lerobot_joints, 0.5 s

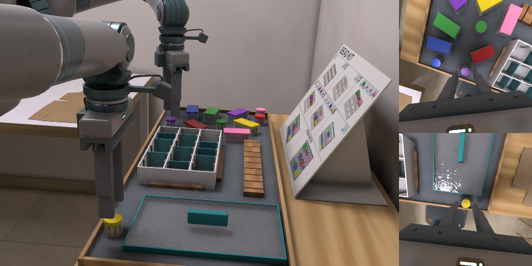R joints 99 45 -101 135 -89 82 -93, 431 -184 857, 0 0 -100, 5 -100 0, 45. L joints 117 69 -122 135 -89 78 -84, 421 350 856, 0 0 -100, 54 -84 0, 45. Torso joints 603. Camera 658 -803 1228, -13 93 -35, 99 15 4
{"right_j1.pos": 98.6, "right_j2.pos": 44.9, "right_j3.pos": -100.7, "right_j4.pos": 135.3, "right_j5.pos": -89.2, "right_j6.pos": 82.3, "right_j7.pos": -92.8, "right_grip.pos": 36, "left_j1.pos": 116.6, "left_j2.pos": 68.9, "left_j3.pos": -122.1, "left_j4.pos": 134.9, "left_j5.pos": -88.7, "left_j6.pos": 78.4, "left_j7.pos": -84.0, "left_grip.pos": 35, "t1.pos": 602.7}

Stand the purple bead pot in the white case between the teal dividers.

{"right_j1.pos": 98.6, "right_j2.pos": 44.9, "right_j3.pos": -100.7, "right_j4.pos": 135.3, "right_j5.pos": -89.2, "right_j6.pos": 82.3, "right_j7.pos": -92.8, "right_grip.pos": 36, "left_j1.pos": 113.8, "left_j2.pos": 68.7, "left_j3.pos": -122.8, "left_j4.pos": 135.0, "left_j5.pos": -91.7, "left_j6.pos": 76.6, "left_j7.pos": -83.2, "left_grip.pos": 35, "t1.pos": 602.7}
